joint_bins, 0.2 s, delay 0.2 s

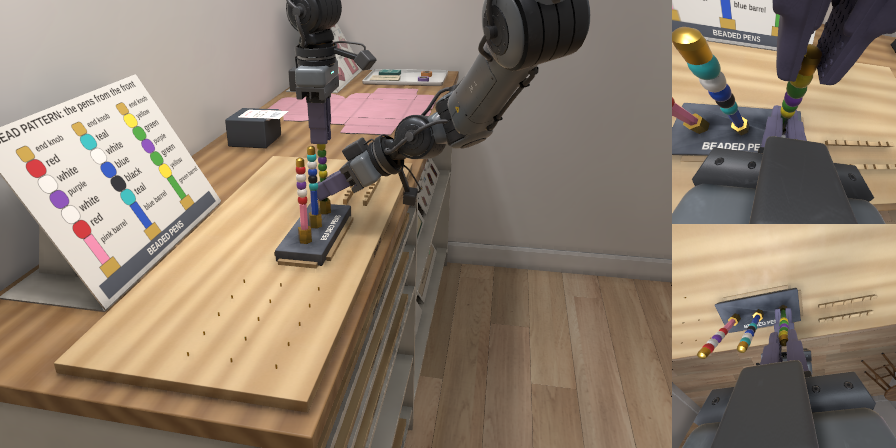R joints 49 24 -89 97 -77 -39 161, 322 -75 187, 0 -1 -100, -4 -100 1, 13. L joints -8 -7 -63 55 51 -4 20, 322 -75 85, 84 -13 -53, -15 -99 0, 10. Torso joints 746. Base. Camera 65 935 502, 21 -88 -42, -98 -21 -4

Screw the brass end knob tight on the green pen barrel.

128 127 128 127 126 128 130 65 128 128 128 128 128 128 128 0 128 128 128 128
